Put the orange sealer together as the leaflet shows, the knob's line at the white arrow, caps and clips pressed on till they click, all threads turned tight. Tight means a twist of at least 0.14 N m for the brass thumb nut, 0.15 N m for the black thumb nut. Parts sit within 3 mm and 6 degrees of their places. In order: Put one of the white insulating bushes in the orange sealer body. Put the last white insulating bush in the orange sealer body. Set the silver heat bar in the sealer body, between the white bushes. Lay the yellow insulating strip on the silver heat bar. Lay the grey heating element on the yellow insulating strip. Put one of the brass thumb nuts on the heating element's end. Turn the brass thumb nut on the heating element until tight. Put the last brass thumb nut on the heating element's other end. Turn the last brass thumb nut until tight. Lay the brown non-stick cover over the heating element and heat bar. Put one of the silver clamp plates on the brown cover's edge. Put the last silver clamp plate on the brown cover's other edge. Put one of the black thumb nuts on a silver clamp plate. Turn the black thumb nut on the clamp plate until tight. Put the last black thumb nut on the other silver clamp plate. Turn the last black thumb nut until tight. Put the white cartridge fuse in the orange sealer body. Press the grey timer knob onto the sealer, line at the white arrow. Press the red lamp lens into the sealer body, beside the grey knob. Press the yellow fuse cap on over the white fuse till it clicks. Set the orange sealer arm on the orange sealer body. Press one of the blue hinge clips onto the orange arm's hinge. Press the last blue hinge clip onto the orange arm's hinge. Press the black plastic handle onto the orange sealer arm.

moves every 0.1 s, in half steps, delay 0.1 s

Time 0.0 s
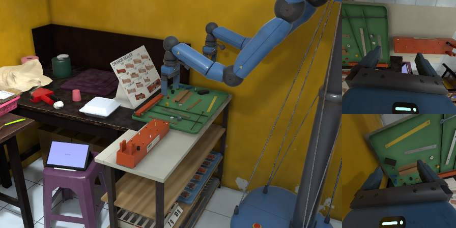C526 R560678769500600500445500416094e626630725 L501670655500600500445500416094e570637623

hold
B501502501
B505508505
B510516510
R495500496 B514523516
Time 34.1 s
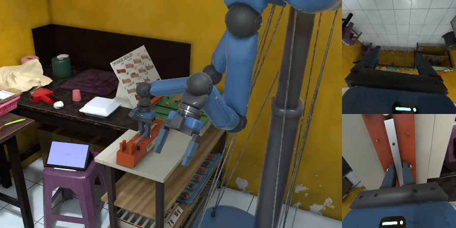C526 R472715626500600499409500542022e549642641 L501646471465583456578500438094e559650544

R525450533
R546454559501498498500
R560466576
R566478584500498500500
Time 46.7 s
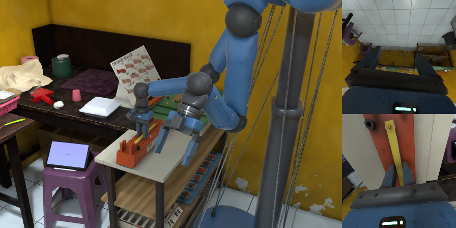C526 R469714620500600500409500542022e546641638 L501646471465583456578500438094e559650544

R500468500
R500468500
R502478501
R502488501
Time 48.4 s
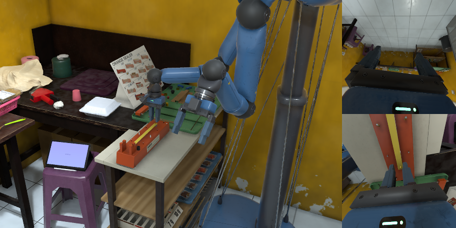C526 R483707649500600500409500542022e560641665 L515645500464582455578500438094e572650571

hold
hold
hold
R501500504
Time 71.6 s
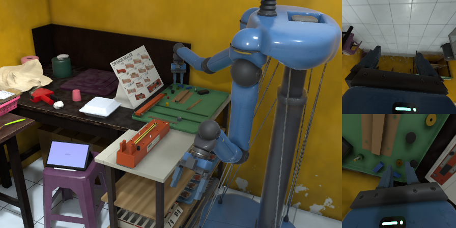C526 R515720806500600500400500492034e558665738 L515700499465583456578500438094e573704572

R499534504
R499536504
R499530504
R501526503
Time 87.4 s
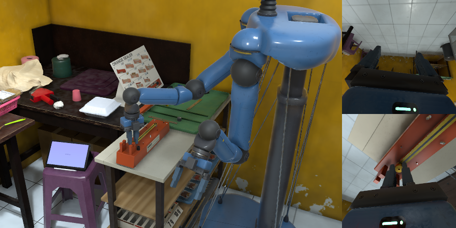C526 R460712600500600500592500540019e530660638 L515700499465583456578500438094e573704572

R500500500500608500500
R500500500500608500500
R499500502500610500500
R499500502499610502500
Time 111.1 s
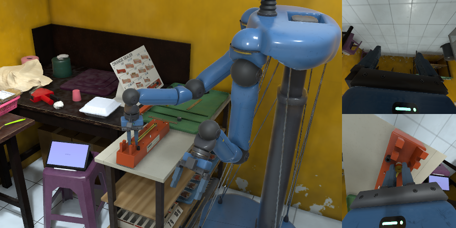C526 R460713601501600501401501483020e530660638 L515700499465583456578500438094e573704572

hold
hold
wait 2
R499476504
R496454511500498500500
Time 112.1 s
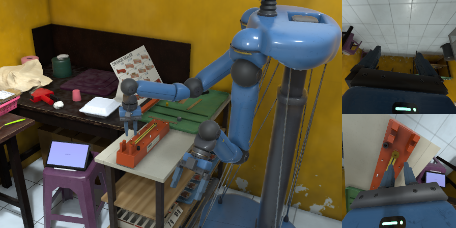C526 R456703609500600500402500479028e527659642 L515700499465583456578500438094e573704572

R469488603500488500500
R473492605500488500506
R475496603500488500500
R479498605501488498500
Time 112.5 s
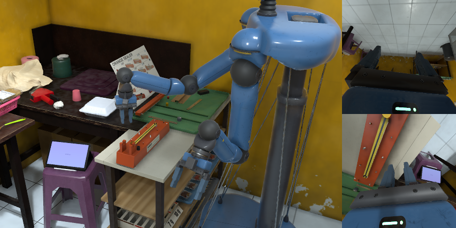C526 R449699632500600500405500470028e524660653 L515700499465583456578500438094e573704572

R483498606501490498500
R487500605502490501500
R492502604502490501500
R496502606500490500500
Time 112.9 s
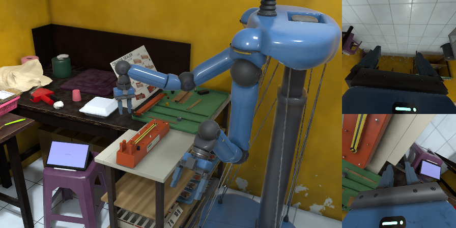C526 R445699655500600500407500462034e522661665 L515700499465583456578500438094e573704572

R499502607500490500500
R503504608500490500500
R508506607502490501500
R513506605502490501500
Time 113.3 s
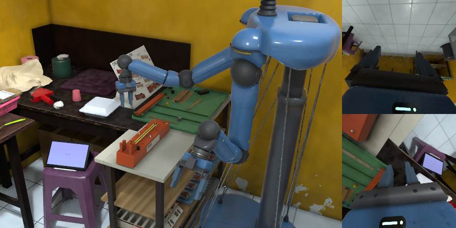C526 R445700679500600500411500455034e522662677 L515700499465583456578500438094e573704572

R517504604500492500500
R519504605500492500500
R523508604500490500500
R528508603500490500500
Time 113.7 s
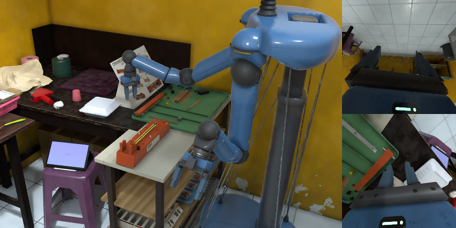C526 R448701703500600500414500449034e524664689 L515700499465583456578500438094e573704572

R532508603502490501500
R535508600502490501500
R540510597500492500500
R543510596500492500500
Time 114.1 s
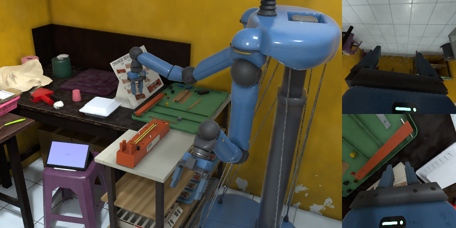C526 R455703726500600500419500442034e528665700 L515700499465583456578500438094e573704572

R547512595503490499500
R550512592503490499500
R555512591500490500500
R557514590500490500500
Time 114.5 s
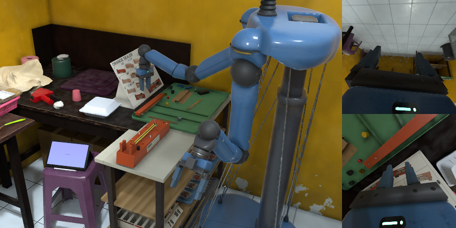C526 R466706747500600500423500436034e534667710 L515700499465583456578500438094e573704572

R563518585500488500500
R566520582500488500500
R565524578500490500500
R565526573503490499500
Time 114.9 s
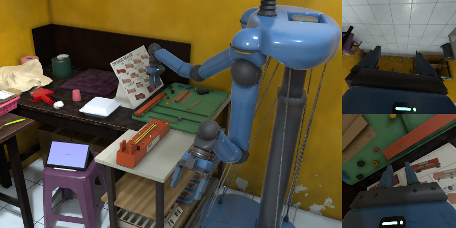C526 R480710766500600500429500430034e542669719 L515700499465583456578500438094e573704572

R560530561503490499500
R550532547500490500500
R535530530500494500500
R518524516
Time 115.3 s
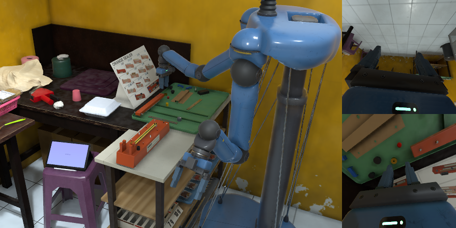C526 R493717780500600500435500424034e549671724 L515700499465583456578500438094e573704572

R507518504
R500512500
R500508500
R500506500
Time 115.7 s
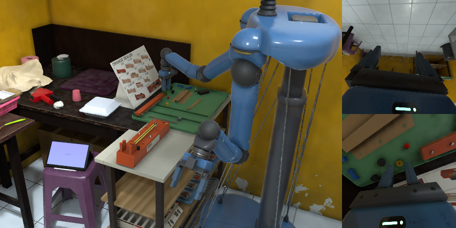C526 R495721782500600500435500424034e550672725 L515700499465583456578500438094e573704572

R500506500
R500504500500498500500
hold
hold
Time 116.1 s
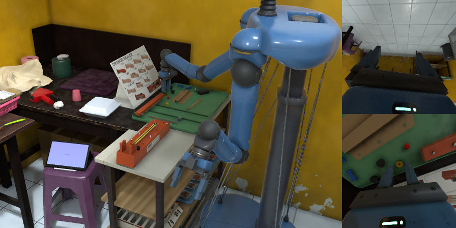C526 R495722782500600500436500423034e550672725 L515700499465583456578500438094e573704572

hold
hold
R500500500
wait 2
R498516499500502500500
R497532501
R498534499
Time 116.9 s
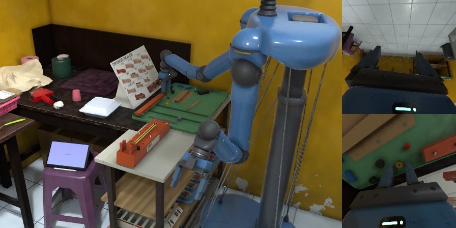C526 R495725782500600500435500424034e550672725 L515700499465583456578500438094e573704572

R500526500
R500514500
hold
hold
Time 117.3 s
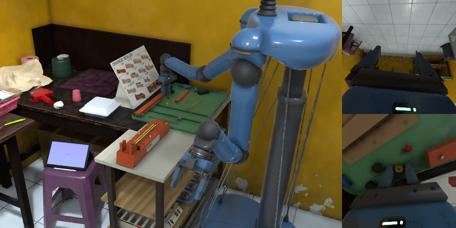C526 R495730782500600500435500424034e550672725 L515700499465583456578500438094e573704572

R500498500499500502466
hold
hold
hold
hold
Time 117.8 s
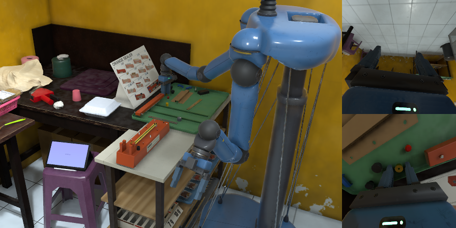C526 R495730782499600500435500424030e551672725 L515700499465583456578500438094e573704572

hold
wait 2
R500496500 L500496500
R500488500e500488500 L500486500e500488500
R500474500e500472500 L500474500e502472501
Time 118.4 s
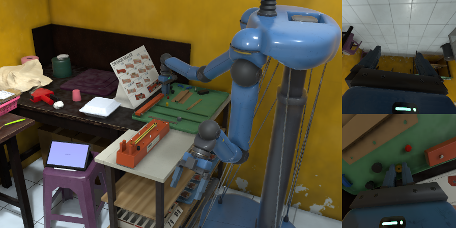C526 R495729782499600500435500424019e551672725 L515699499465583456578500438094e573704572

R500460500e500460500 L501462498e500462500
R503450499e500458500 L503452499e497460495
R503446499e500458500 L500446500e494458492
R501454498e497456501 L500454500e497458497
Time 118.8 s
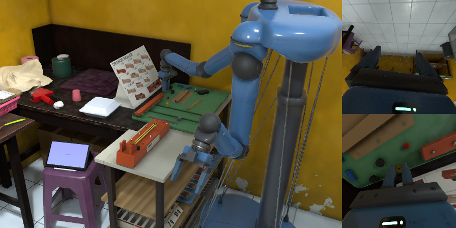C526 R495721782499600500435500424019e551665725 L515691499465583456578500438094e572697571

R500456500e497456501 L500456500e498458499
R500458500e497456501 L500458500e500458500
R500460500e499458502 L500460500e501458503
R500458500e500458500 L502460501e502460501
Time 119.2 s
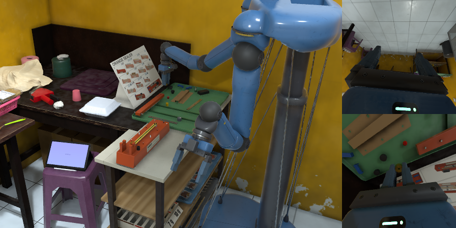C526 R495711782500600500435500424019e551655725 L515681499465582456578500438094e572687570

R500458500e500458500 L500460500e500460500
R500458500e500458500 L500458500e500460500
R500460500e500458500 L500460500e500460500
R500462500e500460500 L500462500e501460503
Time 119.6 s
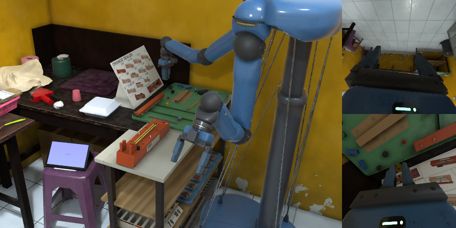C526 R495702782499600500435500424019e551646725 L515672499465583456578500438094e572678571

R502468501e500460500 L500468500e506460506
R503480499e500468500 L501480498e508468509
R501492498
hold
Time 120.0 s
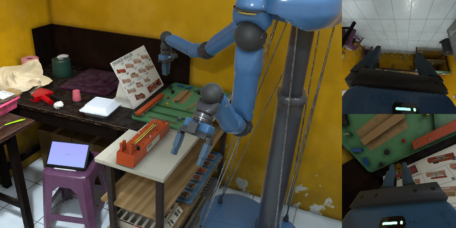C526 R495695782500600500435500424019e551638725 L515665499465583456578500438094e573669572

hold
hold
hold
R500500475500484500500 L502498501
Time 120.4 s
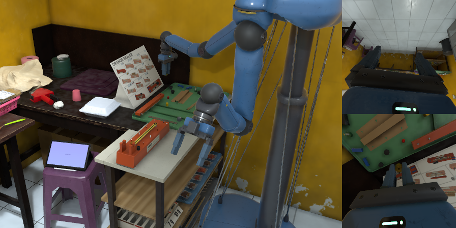C526 R495695782499600500435500424019e551638724 L514665499465583456578500438094e573669572

R496502446500466500500
R494506420501450498500
R493506405501440498500
R491506398500436500500
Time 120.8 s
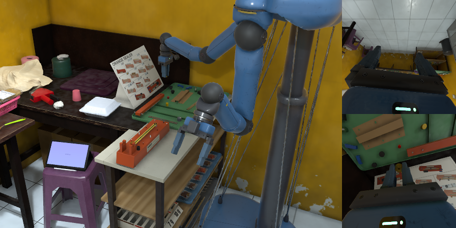C526 R494696771500600500455500411019e553644717 L515665499465582456578500438094e573669572

R491506398498436499500
R492508399498436499500
R492508399500436500500
R492508399500436500500
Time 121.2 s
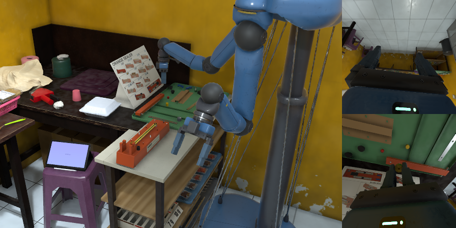C526 R492697749500600500503500400019e557654704 L515665499465583456578500438094e573669572

R491508398500436500500
R491508398498436499500
R492506399499436497500
R492506401500436500500
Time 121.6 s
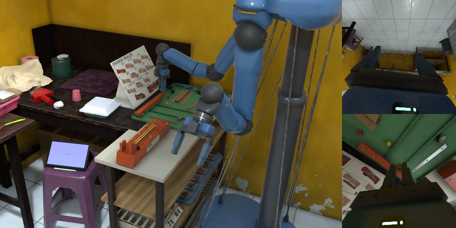C526 R490699726500600501551501414019e560659693 L515665499465583456578500438094e573669572

R492508401500436500500
R492508399498436499500
R491506398498436499500
R491506398500436500500
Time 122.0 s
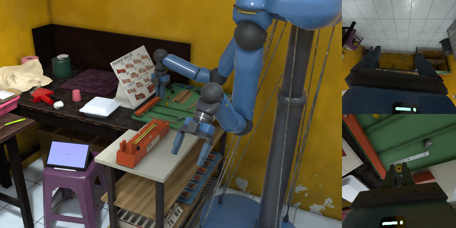C526 R488701704500600501586500449019e563662684 L515665499465583456578500438094e573669572

R490508400500436500500
R492508401498436499500
R492506399498436499500
R492506401499438502500
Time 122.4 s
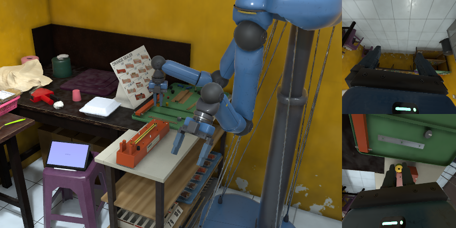C526 R486703681500600501600500497019e563662677 L515665499465583456578500438094e573669572

R491506403499440502500
R492504413498446499500
R493504429498454499500
R495504450500468500500
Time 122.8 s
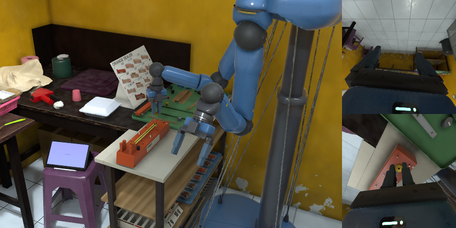C526 R484704660500600501591500541019e562661670 L515665499465583456578500438094e573669572

R498502468500480500500
R499504483498488499500
R501510496
R500510500
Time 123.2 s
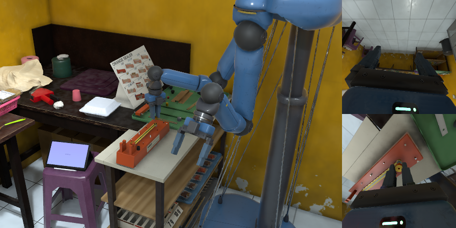C526 R483705651500600500582500558019e560660667 L515665499465583456578500438094e573669572

R499508502
R500506500
R502506501
hold
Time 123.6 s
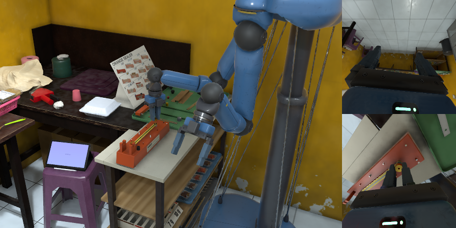C526 R483707652500600500582500558019e560660667 L515665499465583456578500438094e573669572

hold
hold
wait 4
R501504498
R501508496
